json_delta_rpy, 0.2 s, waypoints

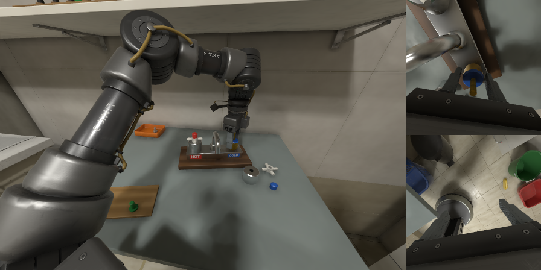R 400 -376 118, 0 0 -100, 0 -100 0, 110. L 579 176 79, 0 0 -100, 100 -8 0, 51. Base. Head 31 29. Camera 128 46 367, 75 44 -49, 51 -86 0

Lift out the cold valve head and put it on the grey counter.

{"right": {"position": {"x": -0.1, "y": -0.2, "z": 0.1}}, "left": {"position": {"x": 0.1, "y": -0.1, "z": -0.1}, "grip": 0.25}, "base": {"forward": -0.1, "left": 0.0, "turn_left": 0.0}, "head": {"pan": -0.1, "tilt": 0.0}}
